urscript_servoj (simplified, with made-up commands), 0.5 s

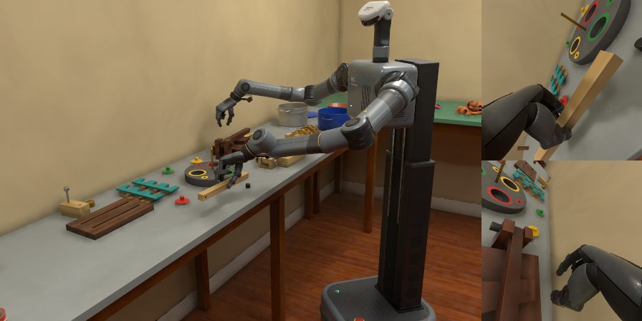R joints 13 61 7 78 63 -61 -27, 584 -618 146, 9 -19 -98, 98 21 5, 16, tips 17 24 124, 25 69 125, 6 44 75, -13 40 66. L joints 56 43 -72 86 23 -40 26, 715 93 88, 42 26 -87, -68 72 -11, 19, tips 17 -29 123, 25 -64 124, 6 -64 124, -13 -42 57. Torso joints 748. Base. Camera 994 1696 712, -20 -93 -31, -97 22 -4
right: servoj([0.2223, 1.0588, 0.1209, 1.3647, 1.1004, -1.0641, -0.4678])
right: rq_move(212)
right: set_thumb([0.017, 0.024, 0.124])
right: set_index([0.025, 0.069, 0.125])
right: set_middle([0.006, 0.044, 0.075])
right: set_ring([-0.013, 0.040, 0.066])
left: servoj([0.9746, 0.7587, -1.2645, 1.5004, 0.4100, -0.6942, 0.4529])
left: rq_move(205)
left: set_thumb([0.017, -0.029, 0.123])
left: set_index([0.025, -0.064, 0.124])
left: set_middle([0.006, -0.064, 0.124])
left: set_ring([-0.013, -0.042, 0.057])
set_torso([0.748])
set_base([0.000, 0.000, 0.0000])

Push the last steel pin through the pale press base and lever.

right: servoj([0.2224, 1.0582, 0.1200, 1.3643, 1.0993, -1.0631, -0.4679])
right: set_thumb([0.017, 0.023, 0.124])
right: set_middle([0.006, 0.044, 0.074])
right: set_ring([-0.013, 0.041, 0.066])
left: servoj([0.9380, 0.8957, -1.2084, 1.6945, 0.3226, -0.5941, 0.4527])
left: rq_move(244)
left: set_thumb([0.021, -0.059, 0.111])
left: set_index([0.024, -0.048, 0.119])
left: set_middle([0.006, -0.049, 0.117])
set_base([0.000, 0.000, 0.0005])
